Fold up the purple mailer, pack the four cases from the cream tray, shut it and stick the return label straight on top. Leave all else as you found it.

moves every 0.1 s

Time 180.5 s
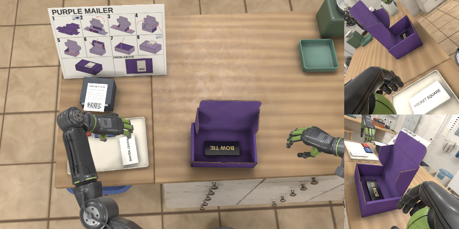C568 R602802340464593499432474568032t515524624i521570625m504570625r487571622l473573610e687795277 L450816355503600501402503483070t515496625i521411626m504411625r487410622l473409609e447779284

hold
hold
L502499500
hold
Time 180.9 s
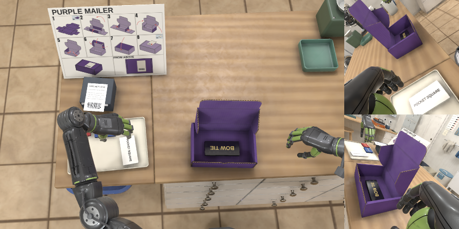C568 R602802340464593499432474568032t515524624i521570625m504570625r487571622l473573610e687795277 L450816355502600501402502483070t515496625i521411626m504411625r487410622l473409609e447779285

hold
hold
L508516493
L516534488
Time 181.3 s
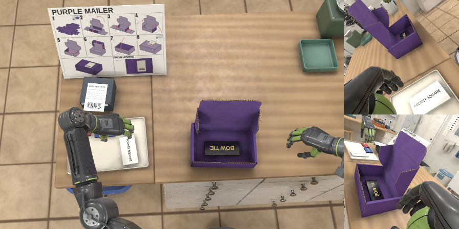C568 R602802340464593499432474568032t515524624i521570625m504570625r487571622l473573610e687795277 L452819354502600501402502483070t515496625i521411626m504411625r487410622l473409609e446780283

L517541486
L515538488
L510535493
L504530497
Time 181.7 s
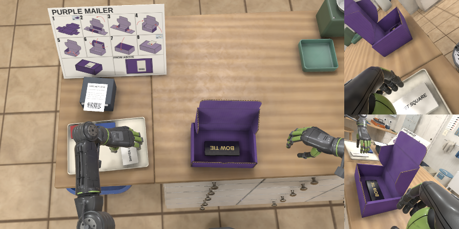C568 R602802340464593499432474568032t515524624i521570625m504570625r487571622l473573610e687795277 L458836349502600500402502483070t515496625i521411626m504411625r487410622l473409609e444789276

L501520499
L501512499
L501505498
hold
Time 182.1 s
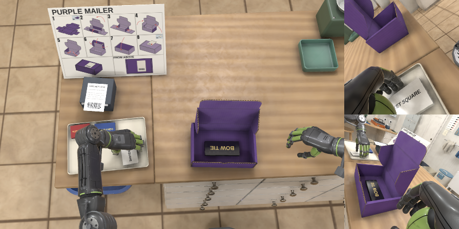C568 R602802340464593499432474568032t515524624i521570625m504570625r487571622l473573610e687795277 L458842349502600501402502483070t514496624i521411626m504411625r487410622l473409609e444791276

hold
Lt501494500i500504500m500506500r500505500l500505501
Lt501488500i500511500m500512500r500511500l500511501
Lr500511500l500510500
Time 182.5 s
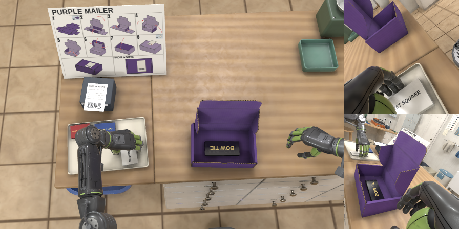C568 R602802340464593499432474568032t515524624i521570625m504570625r487571622l473573610e687795277 L458842349502600501402502483059t514492624i521418626m504418625r487417622l473418611e444791276

Lt501496500i500500499m501500500r500505500l500503499
Lt501489499i500502499m500500499r500503500l499500499
Lt502482498i500506499m500503499
Lt502478497i500510499m500506499l500502500
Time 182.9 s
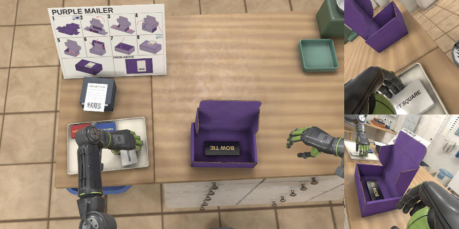C568 R602802340464593499432474568032t515524624i521570625m504570625r487571622l473573610e687795277 L458842349502600501402502483054t515488624i521419625m504419625r487420622l472420609e444791276

Lr501504499
L501500499t501479497i500511499m500507499l500503500
Li500512499
Lm500507499
Li500511499r500503500
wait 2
L501481499e497491500
L501463498e495485500
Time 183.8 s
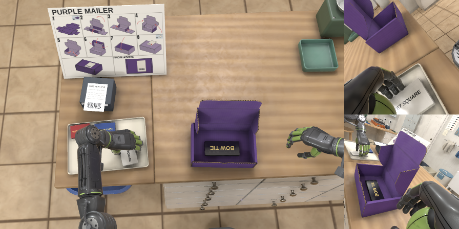C568 R602802340464593499432474568032t515524624i521570625m504570625r487571622l473573610e687795277 L458840349502600500402502483052t515487624i521420625m504420625r488422622l472423609e444790276

L503455497e495484499
L508459496500499500500e496488497
L513469495500491500500e492491488
L518478493500483499500e488493479
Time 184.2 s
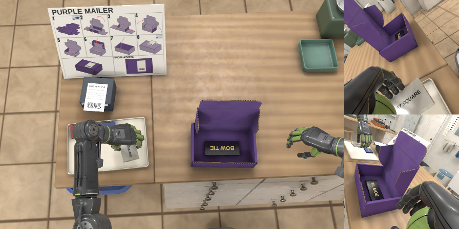C568 R602802340464593499432474568032t515524624i521570625m504570625r487571622l473573610e687795277 L461823348502600501403502477052t515487624i521420625m504420625r488422622l472423609e441784273

L523486491500478499500t500479497m501507499
L526491490500475500500
L529493490500474500500
L531494490500474499500
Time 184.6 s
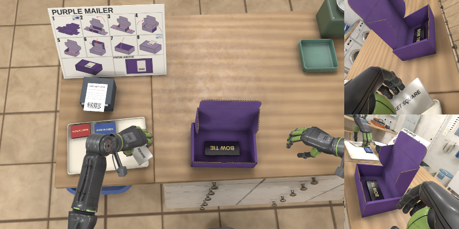C568 R602802340464593499432474568032t515524624i521570625m504570625r487571622l473573610e687795277 L471819345501600501417502445052t515487624i521420625m505420625r488423622l472423609e435781261

L532496490500474499500
L534496490500474499500
L541496490500476499500
L548495489500478499500
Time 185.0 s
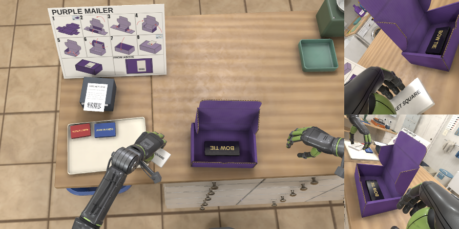C568 R602802340464593499432474568032t515524624i521570625m504570625r487571622l473573610e687795277 L486818340501600502443502418052t515487624i521420625m505420626r488423622l472423609e434779256

L552496489500479499500
L553496491500480500500
L553497494500480500500e520514546
L553497496500481499500
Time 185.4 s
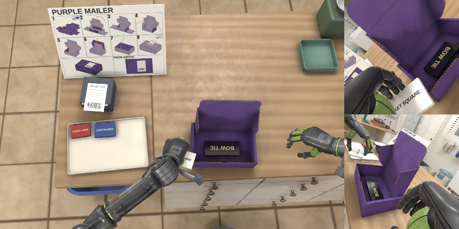C568 R602802340464593499432474568032t515524624i521570625m504570625r487571622l473573610e687795277 L509817337500600503470503405052t515487624i521420625m505420626r488423622l472423609e439784270

L553497499500483499500
L552498502500485500500
L551500507500488500500
L549502513500490500500
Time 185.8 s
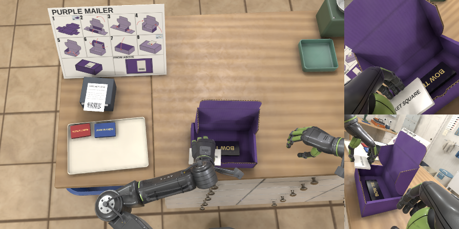C568 R603802340464593499432474568032t515524624i521570625m504570625r487571622l473573610e687795277 L532817338500600503492503400052t515487624i521420625m505420626r488423622l472423609e458791293

L545504521e547503536
L539506525e540499527
L522504517500500500500e523500514
L506501505
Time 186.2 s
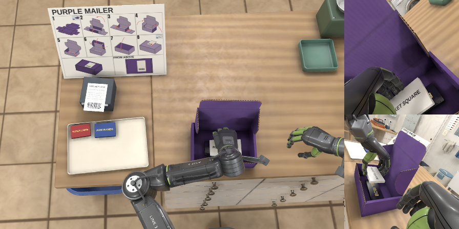C568 R603802340464593499432474568032t515524624i521570625m504570625r487571622l473573610e687795277 L548819347499600503497503400052t515487624i521420625m505420626r488423622l472423609e474791305

hold
hold
L499499499
hold
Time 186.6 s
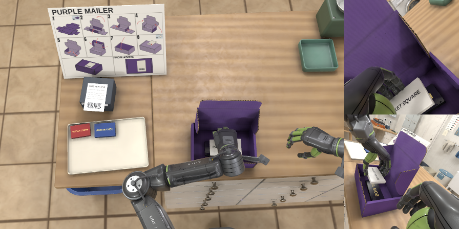C568 R603802340464593499432474568032t515524624i521570625m504570625r487571622l473573610e687795277 L548819347500600503497503400052t515487624i521420625m505420626r488423622l472423609e474792305

L500509505
L500525514
L499537515
L498539510
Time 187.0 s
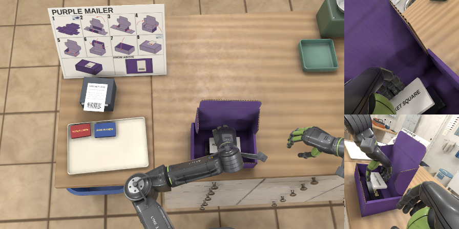C568 R603802340464593499432474568032t515524624i521570625m504570625r487571622l473573610e687795277 L548828352500600502496502400052t515487624i521420625m505420626r488423622l472423609e475796303

L498533504
L499521500
L499511498t501489499i500506500m500504499r500501500
Lt500499500i500501500m500501500r500500501
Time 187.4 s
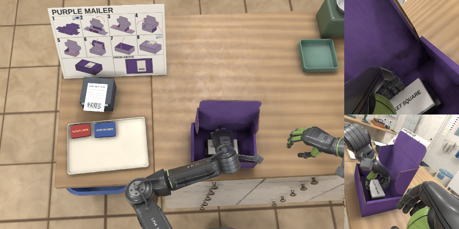C568 R603802340464593499432474568032t515524624i521570625m504570625r487571622l473573610e687794277 L548839353500600503496503400053t515487624i521419625m505420626r488423621l472423609e475801301

L499501499t500502500i500498500m500498500r500498500l500498500
Lt500504500i500496500m500496500r500495500l500495500
Lt500507500i500493500m500493500r500488500l500488500
Lr500488500l500490500
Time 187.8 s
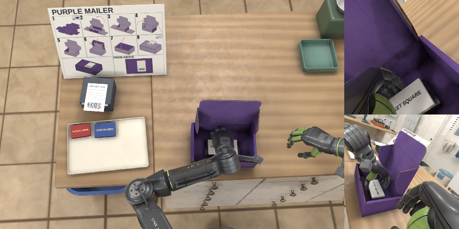C568 R603802340464593499432474568032t515524624i521570625m504570625r487571622l473573610e687795277 L548839353499600503496503400061t515491624i522415625m505415626r488418621l472417610e475801301

Lt500503500i500497500m500497500r500493500
Lr500499500l500499500
hold
Lt500499500
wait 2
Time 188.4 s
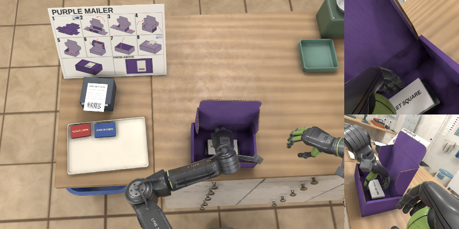C568 R603802340464593499432474568032t515524624i521570625m504570625r487571622l473573610e687795277 L548839353500600503496503400067t515494624i522412625m505412626r488412622l472411609e475801301

L499487498e499492504
L499466497e500483508
L495456492t500496500i499502500m499501499r500502500l500501500e497479507
L489460484499500500500t501491500i499504500m499502499
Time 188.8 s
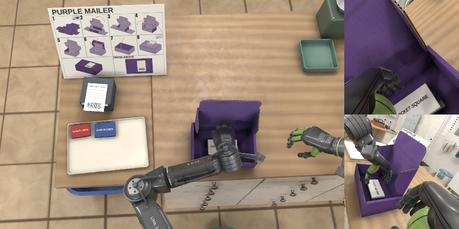C568 R603802340463593499432474568032t515524624i521570625m504570625r487571622l473573610e687795277 L547828352500600503497503400066t515493624i521412625m504413625r488412622l472411609e474796303

L480470475t500496500i500502500m500501500
L472479469498500500500t500502500
L465486470i500499500
L459491478499499500500
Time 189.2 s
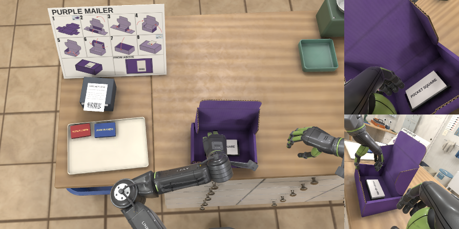C568 R603802340463593499432474568032t515524624i521570625m504570625r487571622l473573610e687795277 L537818340500600501497501400062t515491624i521415625m504414625r488413622l472412609e464791298

L453495486
L450497493499498500500e461489462
L448498498
L449498502500499500500
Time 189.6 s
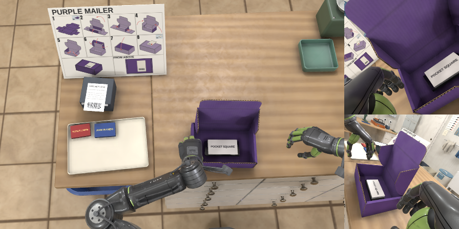C568 R603802340464593499432474568032t515524624i521570625m504570625r487571622l473573610e687795277 L516816337500600501499501400063t515492624i521414625m504414625r488413622l472412609e447787282

L449499506501498500500
L450498510
L451499514
L451499516500499500500
